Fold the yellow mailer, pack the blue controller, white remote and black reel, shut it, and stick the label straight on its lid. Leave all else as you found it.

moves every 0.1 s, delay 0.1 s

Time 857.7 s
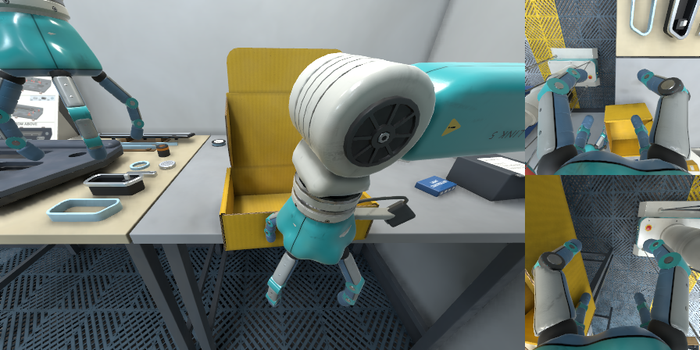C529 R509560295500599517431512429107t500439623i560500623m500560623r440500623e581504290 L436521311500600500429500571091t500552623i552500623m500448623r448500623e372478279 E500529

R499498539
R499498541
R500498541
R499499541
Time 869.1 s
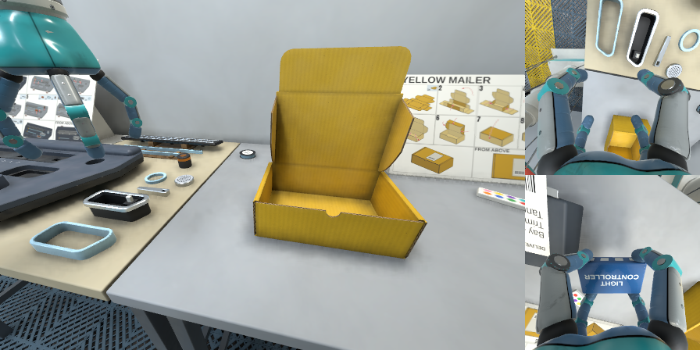C529 R622540291500600500415500552073t500456623i543500623m500543623r458500623e640457227 L436520311500600500429500571091t500552623i552500623m500448623r448500623e372478279 E500529

Ri486499498m499485498r516499498
R495498500500499500500i486499498m499485498r516499498
R472493503500490500500i486499497m498485497r516499497
R448489508500480500500i486499498m498485498r516499497
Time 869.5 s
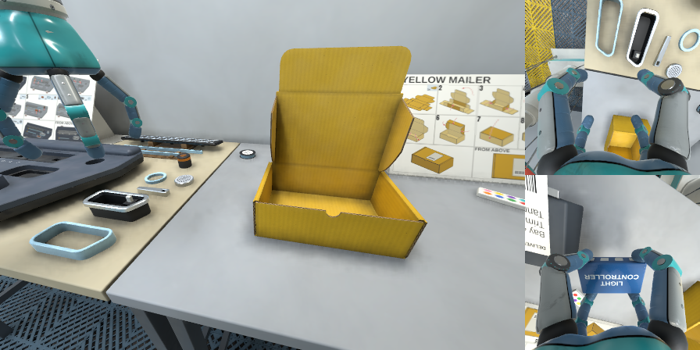C529 R620540291500600500413500550073t500456623i543500623m500543623r458500623e640458228 L436520311500600500429500571091t500552623i552500623m500448623r448500623e372478279 E500529

R442491509500473499500i486499498m498485498r516499497e499518528
R447495508500471500500i486499498m498485498r516499497
R452497507501470500500i486499498m498485498r516499497
R454498506501470500500i486498498m498485497r516499497
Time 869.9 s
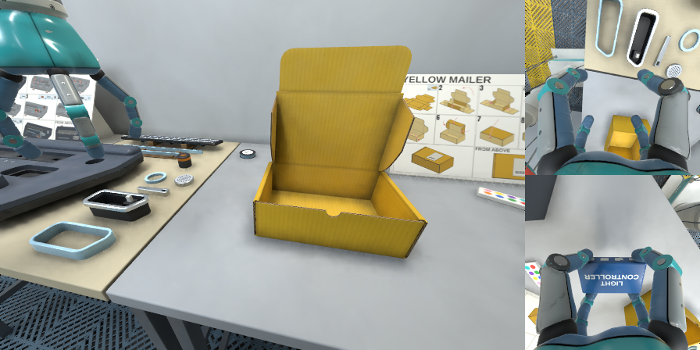C529 R599537294500600499402500518073t500456623i543500623m500543623r458500623e640464238 L436520311500600500429500571091t500552623i552500623m500448623r448500623e372478279 E500529

R455498506500470500500i486498498m498485497r516498497
R454499506500469501500i486498498m498485497r516498497
R452499507500470501500i486498498m498485498r516498497
R448498508500473500500i486498498m498485498r516498497
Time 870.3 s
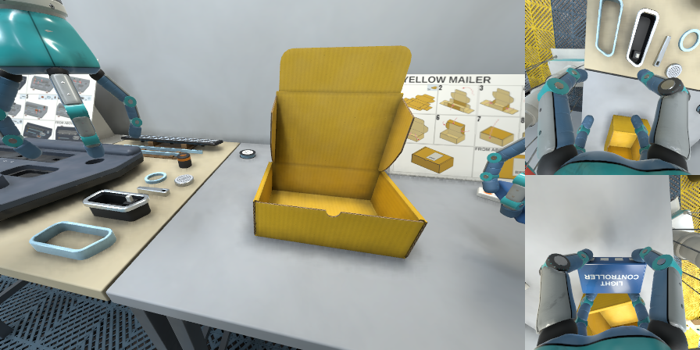C529 R579537298500600500404500472073t500456623i543500623m500543623r458500623e635474253 L436520311500600500429500571091t500552623i552500623m500448623r448500623e372478279 E500529

R441498510500481500500i486498498m498485498r516498497
R435499511500489500500i486498498m498485498r516498497e457518551
R434499512i486498498m498485498r516498497e449514549
R434498512i486498498m498485498r516498497
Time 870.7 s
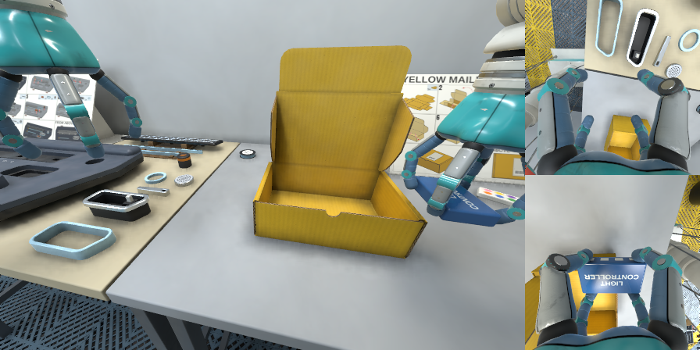C529 R551537303500600499417500444073t500456623i543500623m500543623r458500623e615484279 L436520311500600500429500571091t500552623i552500623m500448623r448500623e372478279 E500529

R434499515i486498498m498485497r516498497
R437501521i486498498m497485497r516498497
R447505533i486498498m497485498r516498497
R459509541i486498498m497486498r516498497
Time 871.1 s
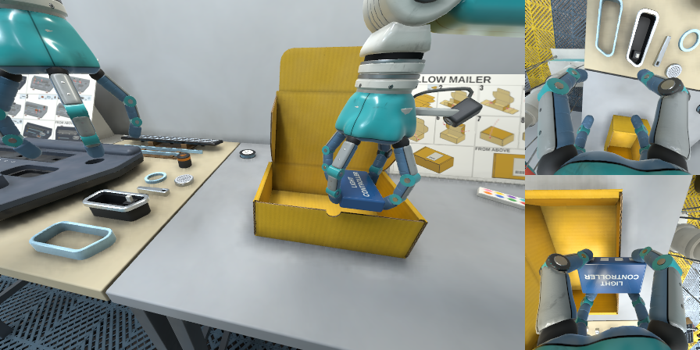C529 R526537310500600499417500445073t500456623i543500623m500543623r458500623e595487291 L436520311500600500429500571091t500552623i552500623m500448623r448500623e372478279 E500529

R475514534i486498498m497486498r516498497
R487519520i486498498m497486498r516498497
R493530509i486498498m497486498r516498497
R495538504i486498498m497486498r516498497
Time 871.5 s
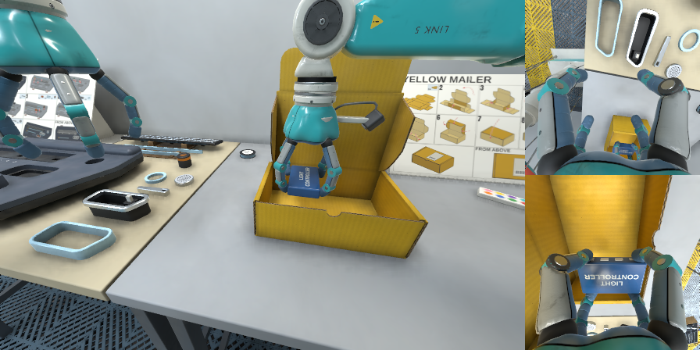C529 R514544324500600499417500445073t500456623i543500623m500543623r458500623e580490295 L436520311500600500429500571091t500552623i552500623m500448623r448500623e372478279 E500529

R497535501i486498498m497486498r517498497
R498527500i486498498m497486498r517498497
R499520500i486498498m497486498r517498497
R500515499i486498498m497486498r516498497
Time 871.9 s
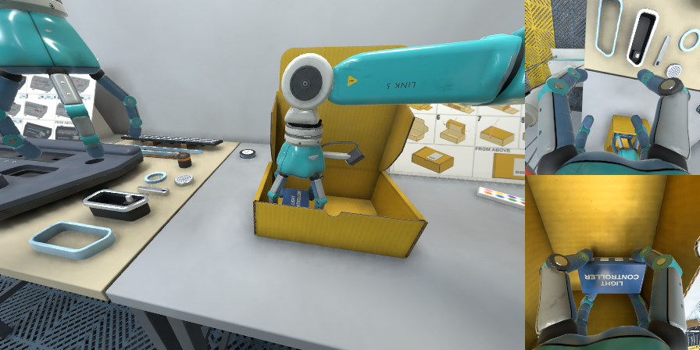C529 R512559325500600499417500445073t500456623i543500623m500543623r458500623e576497294 L436520311500600500429500571091t500552623i552500623m500448623r448500623e372478279 E500529

R500508499i487498498m497486498r516498497
Ri487497498m497486498r516498497
Ri487497498m497486498r517498497
Ri487497498m497486498r517498497
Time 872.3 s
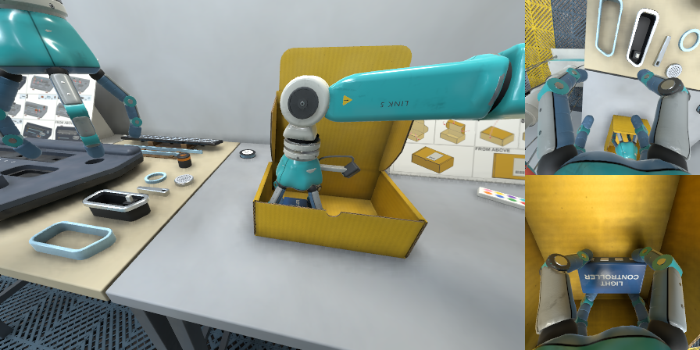C529 R512563325500600500417500445073t500456623i543500623m500543623r458500623e576500293 L436520311500600500429500571091t500552623i552500623m500448623r448500623e372478279 E500529

Rt500508499i490498499m498489498r513498498
R500498499500500499500t500503500i497499500m499496500r504499500
Rt500499500i501500500m500501500r499500500
R500497499501500498500t500498500i502500500m500502500r498500500
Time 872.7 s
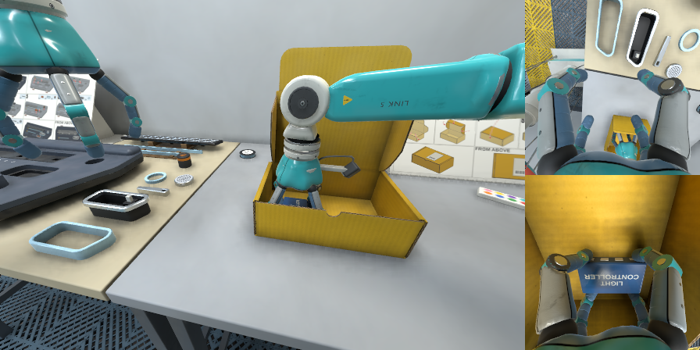C529 R512563325500600500417500445074t500456623i543500623m500543623r458500623e575499293 L436520311500600500429500571091t500552623i552500623m500448623r448500623e372478279 E500529

R500495499501500498500t500497500i503500500m500503500r497500500
R500487499t500496500i504500500m500504500r496500500
R502476498500500499500t500492500i508500500m500508500r491500500
R507461494t500495500i506500500m500506500r493500500
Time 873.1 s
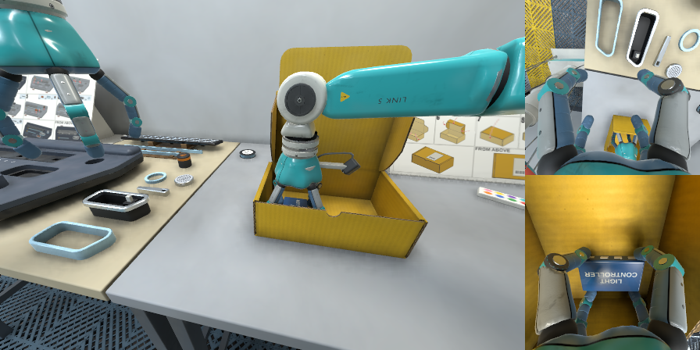C529 R512561325503600500417502445081t500452623i547500623m500546623r455500624e575498294 L436520311500600500429500571091t500552623i552500623m500448623r448500623e372478279 E500529

R512451488
R517456479i501500500
R522468469
R534478464
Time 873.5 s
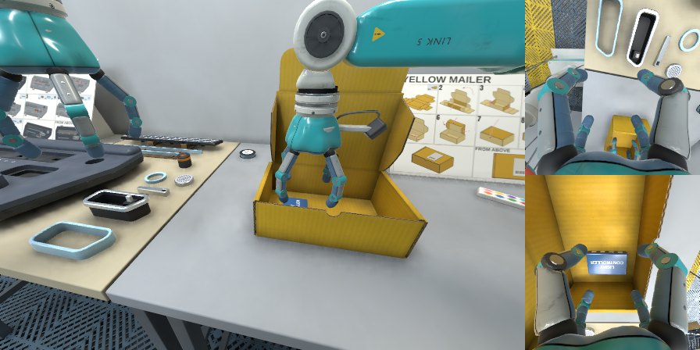C529 R517544320503600501417503445091t500448623i552500623m500552623r448500624e583490294 L436520311500600500429500571091t500552623i552500623m500448623r448500623e372478279 E500529

R547483464
R559491471
R566496480
R568499486
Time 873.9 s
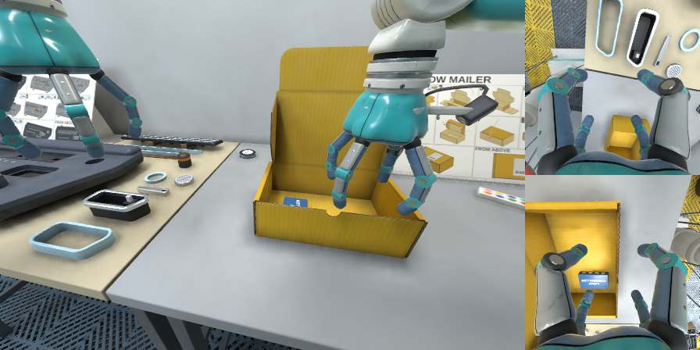C529 R535537306503600501417503445091t500448623i552500623m500552623r448500624e603486287 L436520311500600500429500571091t500552623i552500623m500448623r448500623e372478279 E500529

R568499489500498500500
R567499498500493500500
R567499509500488499500
R565499522500483499500e523479467
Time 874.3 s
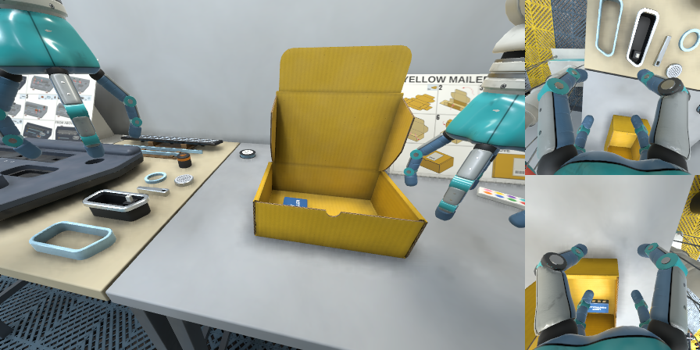C529 R565537302503600501419503441091t500448623i552500623m500552623r448500624e626480267 L436520311500600500429500571091t500552623i552500623m500448623r448500623e372478279 E500529

R562499530500479500500e514483477
R561499533500477500500e508492485
R561499533500476499500
R561499533501476499500
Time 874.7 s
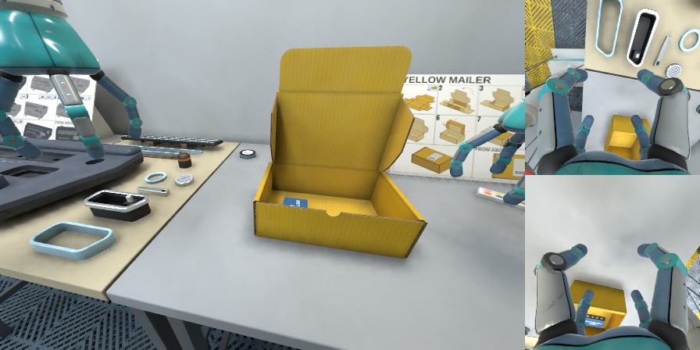C529 R592537314502600501439502421091t500448623i552500623m500552623r448500624e634474256 L436521311500600500429500571091t500552623i552500623m500448623r448500623e372478279 E500529

R561499533501476499500
R561502533501477500500
R559506532501478500500
R554513530501480499500
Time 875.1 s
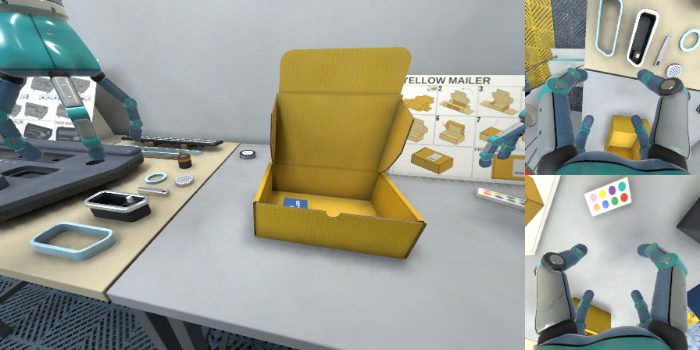C529 R622538329501600502473502404091t500448623i552500623m500552623r448500624e632477259 L436521311500600500429500571091t500552623i552500623m500448623r448500623e372478279 E500529

R547520527501483499500
R533517519501489499500
R514508508500495499500
R502500501
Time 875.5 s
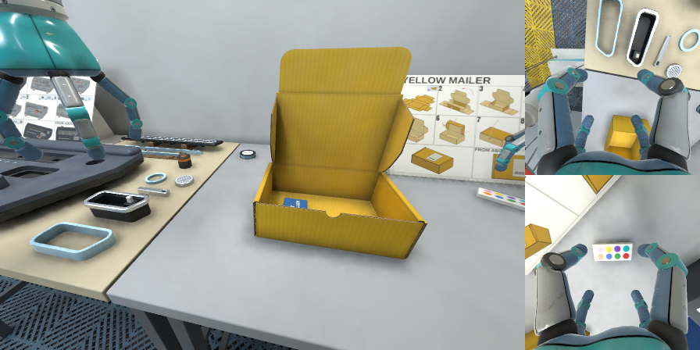C529 R640545339501600502493502400091t500448623i552500623m500552623r448500624e626482267 L436521311500600500429500571091t500552623i552500623m500448623r448500623e372478279 E500529

hold
Rt500502500
R498510499t500506500i495500500m500496500r504500500
R496526499t500505500
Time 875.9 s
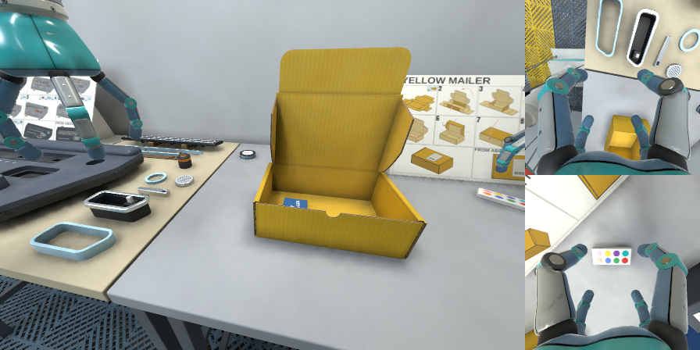C529 R640545339502600502494502400091t500448623i552500623m500552623r448500624e626482267 L436521311500600500429500571091t500552623i552500623m500448623r448500623e372478279 E500529

R496534499499501501500m500496500r504500500
R498531499i495500500m500495500r504500500
R498526499t500501500i495500500r504500500
R499523499t500497500i495500500m500495500r504500500
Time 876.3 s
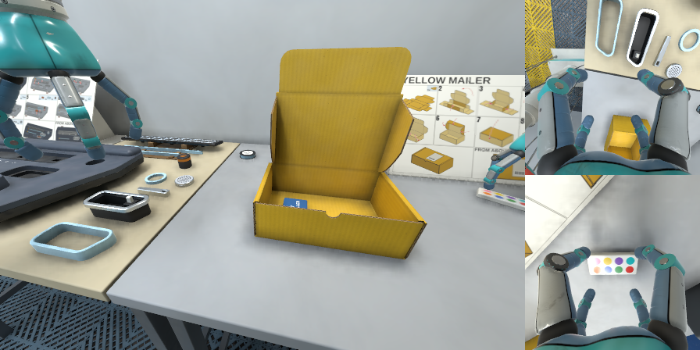C529 R638558339501600501493501400082t500453623i547500623m500548623r452500624e623488269 L436521311500600500429500571091t500552623i552500623m500448623r448500623e372478279 E500529

R500516499i495500500m500495500r504500500
Rt500497500i495500500m500495500r505500500
R500502499i495500500m500495500r505500500
Ri495500500m500495500r505500500
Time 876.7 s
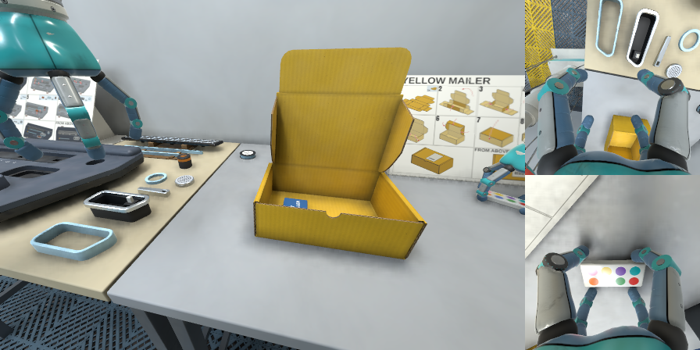C529 R638564339501600501493501400080t500450623i541500623m500543623r457500624e622492270 L436521311500600500429500571091t500552623i552500623m500448623r448500623e372478279 E500529

Ri495500500r505500500
Ri495500500m500495500r505500500
Ri495500500m500495500r505500500
Ri495500500m500495500r505500500
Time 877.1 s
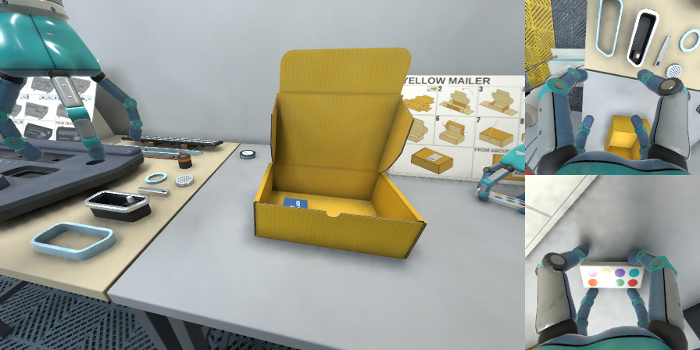C529 R638565339501600501493501400078t500450623i536500623m500541623r460500623e622492270 L436521311500600500429500571091t500552623i552500623m500448623r448500623e372478279 E500529

Ri494500500m500495500r505500500
Ri499500500m500495500r506500500
Rm500501500
Rm500501500r503500500
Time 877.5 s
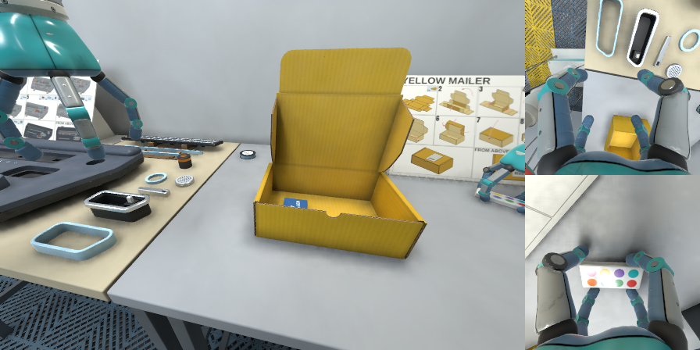C529 R638564339501600501493501400076t500450623i533500624m500539623r463500624e622492270 L436521311500600500429500571091t500552623i552500623m500448623r448500623e372478279 E500529

Rt500505500i493500499m500495500r506500499
Rt500509499i487500496m500489498r511500497
R500501499t500512499i482500494m500483496r516500495
R500499500t500509499
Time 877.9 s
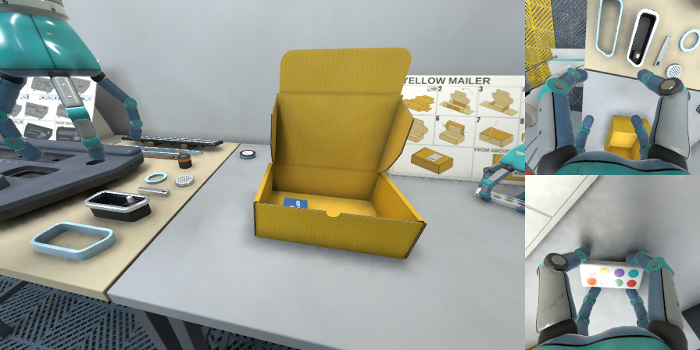C529 R638565339501600501493501400070t500454623i533500623m500538623r467500623e622492270 L436521311500600500429500571091t500552623i552500623m500448623r448500623e372478279 E500529

R500498500i483500495m500486497r511500497
hold
Rt500504500
R500498499
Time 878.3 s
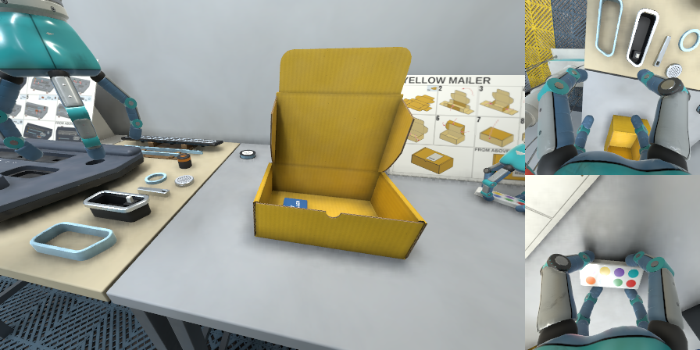C529 R638565339501600501493501400064t500459623i533500623m500536622r470500622e621492270 L436521311500600500429500571091t500552623i552500623m500448623r448500623e372478279 E500529

hold
R500493499
R500485499
R500474500
